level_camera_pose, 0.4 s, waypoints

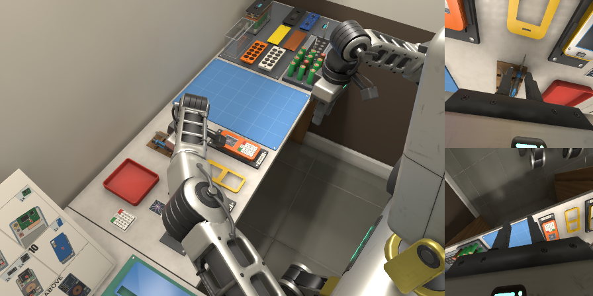R 262 587 563, 0 100 0, -66 0 -76, 35. L -94 734 547, -22 97 13, -51 0 -86, 26. Base. Camera 759, 2 79 61, 100 -3 0
R565647391500600500434500424035 L477683387478597513449500414026 B500500500

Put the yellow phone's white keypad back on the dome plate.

L475677384478596514448501414026
